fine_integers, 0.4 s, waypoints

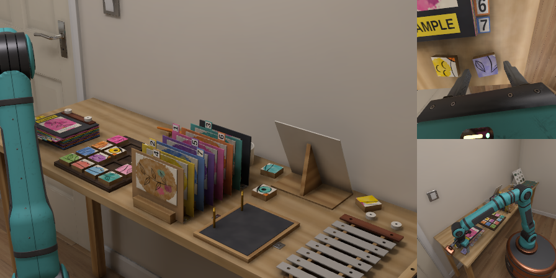R 520 553 38, 0 0 -100, -100 5 0, 74. Camera -798 -1003 817, 79 47 -40, 51 -86 0
51993,55302,3778,-21690,22716,10,7385

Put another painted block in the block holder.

52148,55279,2129,-21823,22619,139,3385
